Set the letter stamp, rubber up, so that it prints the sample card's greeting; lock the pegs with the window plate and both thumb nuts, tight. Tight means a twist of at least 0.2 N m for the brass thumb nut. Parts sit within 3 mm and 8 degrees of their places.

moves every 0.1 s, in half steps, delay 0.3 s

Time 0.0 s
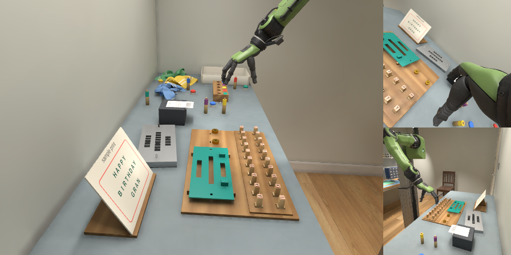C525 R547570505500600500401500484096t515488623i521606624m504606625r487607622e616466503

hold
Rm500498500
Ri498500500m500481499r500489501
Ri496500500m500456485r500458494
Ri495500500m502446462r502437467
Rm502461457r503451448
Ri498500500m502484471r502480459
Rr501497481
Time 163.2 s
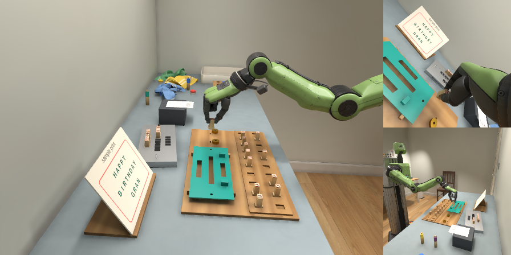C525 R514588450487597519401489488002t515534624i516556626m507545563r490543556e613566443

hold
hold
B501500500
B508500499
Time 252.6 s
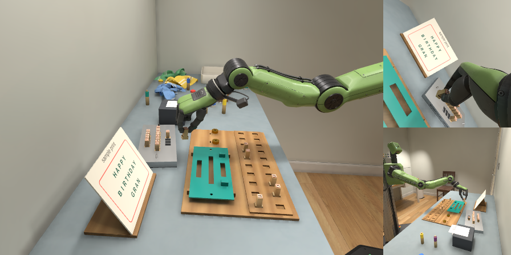C525 R493588435480594529404487475002t515534624i516557626m507545563r489543556e595560440

B525500470
R505496496 B510500489
R506494495
hold
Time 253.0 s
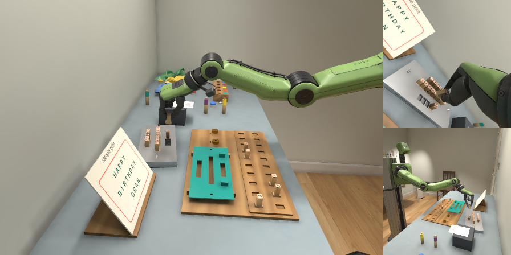C525 R480589463486594532401488492002t515534624i516557626m507545563r489543556e582560450

hold
hold
hold
hold
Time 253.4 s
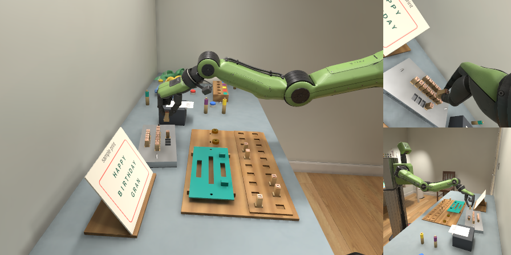C525 R479588464485594532401487493002t515534624i516557626m507545563r489543556e581560451

hold
hold
Rt503514495
hold
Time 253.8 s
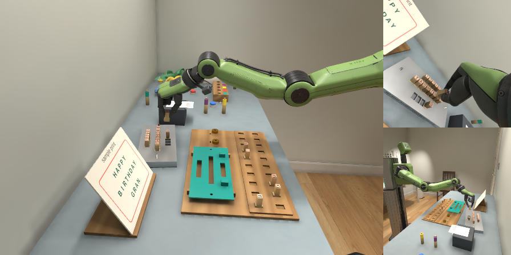C525 R479588465486594532401487493002t515534624i516557626m507545563r489543556e581560451

hold
hold
hold
R502526504500502500500
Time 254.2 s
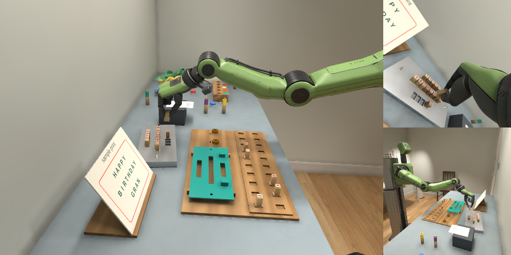C525 R479588466486594532401487493002t516534624i516557626m507545563r489543556e581560452

R504552508498504499500
R501562508
R499554504497502500500
R500546500
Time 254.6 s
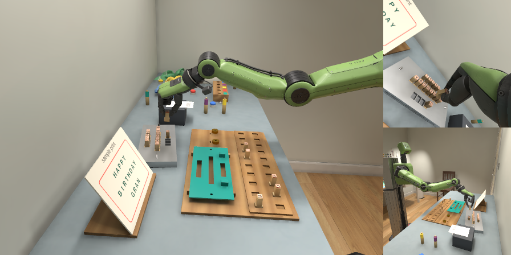C525 R479590466486594532401487494002t516534624i516557626m507545563r489543556e581561452

R503540500
R502532501
R500524500
R498512499
